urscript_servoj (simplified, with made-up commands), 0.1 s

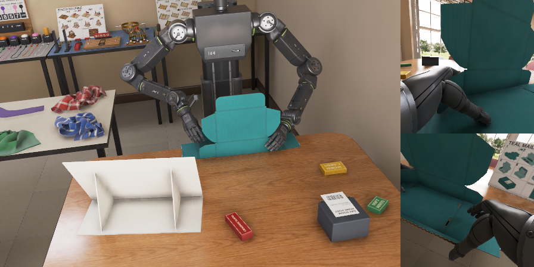R joints 0 57 -40 124 20 -40 70, 387 -155 796, 0 47 -88, 100 0 0, 81, tips 13 -11 103, 18 88 105, 3 90 106, -11 90 102, -23 88 86. L joints 17 44 -56 87 32 13 58, 491 114 774, 23 -80 -56, -92 0 -38, 81, tips 23 12 103, 17 -80 106, 3 -90 105, -11 -90 102, -24 -88 86. Torso joints 734. Base. Camera 1999 -222 1666, -88 3 -47, 8 99 -8
right: servoj([-0.0022, 0.9865, -0.6980, 2.1585, 0.3511, -0.6905, 1.2205])
right: rq_move(0)
right: set_thumb([0.013, -0.011, 0.103])
right: set_index([0.018, 0.088, 0.105])
right: set_middle([0.003, 0.090, 0.106])
right: set_ring([-0.011, 0.090, 0.102])
right: set_little([-0.023, 0.088, 0.086])
left: servoj([0.2925, 0.7639, -0.9801, 1.5207, 0.5638, 0.2192, 1.0145])
left: rq_move(0)
left: set_thumb([0.023, 0.012, 0.103])
left: set_index([0.017, -0.080, 0.106])
left: set_middle([0.003, -0.090, 0.105])
left: set_ring([-0.011, -0.090, 0.102])
left: set_little([-0.024, -0.088, 0.086])
set_torso([0.734])
set_base([0.000, 0.000, 0.0000])

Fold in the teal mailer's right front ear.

right: servoj([0.1440, 0.8727, -0.7513, 2.0587, 0.4171, -0.7562, 1.1478])
right: set_index([0.018, 0.090, 0.104])
right: set_middle([0.004, 0.091, 0.105])
right: set_little([-0.024, 0.088, 0.085])
left: servoj([0.2735, 0.7372, -0.9665, 1.4872, 0.5432, 0.2439, 0.9768])
left: set_thumb([-0.004, 0.015, 0.099])
left: set_index([0.018, -0.075, 0.107])
